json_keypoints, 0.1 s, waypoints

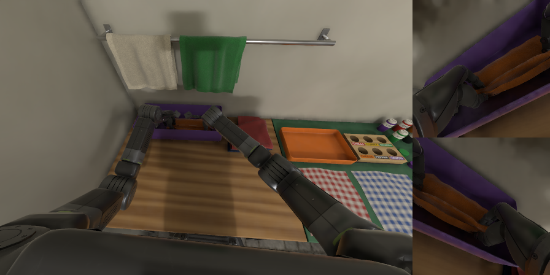R 585 55 822, -1 11 -99, 100 1 -1, 4, tips 15 32 125, 22 50 126, 5 51 125, -13 48 122, -28 84 110. L 586 237 822, 0 -10 -99, -100 -2 0, 3, tips 15 -33 125, 21 -50 125, 7 -51 126, -13 -48 122, -28 -50 109. Base. Head 5 52. Camera 75 8 1418, 60 5 -80, 9 -100 0
{"right": {"points": [585.5, 42.2, 941.4, 572.8, 54.8, 822.2, 596.4, 55.1, 822.0], "thumb": [15.0, 32.0, 124.7], "index": [21.6, 50.5, 125.6], "middle": [4.6, 50.6, 125.1], "ring": [-12.6, 48.5, 122.1], "little": [-27.7, 84.2, 109.8]}, "left": {"points": [585.6, 249.9, 941.8, 574.1, 237.3, 822.5, 597.0, 237.7, 822.5], "thumb": [15.0, -32.9, 124.8], "index": [20.5, -50.4, 125.3], "middle": [6.8, -51.3, 126.2], "ring": [-12.7, -48.2, 121.8], "little": [-27.9, -49.9, 109.4]}, "base": [0.0, 0.0, 0.000], "head": [0.087, 0.906]}

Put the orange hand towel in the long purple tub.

{"right": {"points": [587.5, 42.7, 941.6, 563.9, 55.0, 822.6, 606.9, 55.5, 821.9], "thumb": [14.8, 26.8, 124.4], "index": [21.2, 67.9, 126.2], "middle": [4.3, 66.9, 125.0], "ring": [-12.6, 65.9, 122.0], "little": [-27.8, 71.1, 109.7]}, "left": {"points": [587.0, 249.8, 942.5, 564.2, 236.6, 823.4, 607.3, 237.3, 822.9], "thumb": [14.9, -26.7, 123.9], "index": [20.8, -67.6, 125.0], "middle": [3.7, -66.9, 124.9], "ring": [-12.6, -63.2, 121.6], "little": [-28.0, -65.7, 109.8]}, "base": [-0.2, 0.1, 0.000], "head": [0.095, 0.889]}
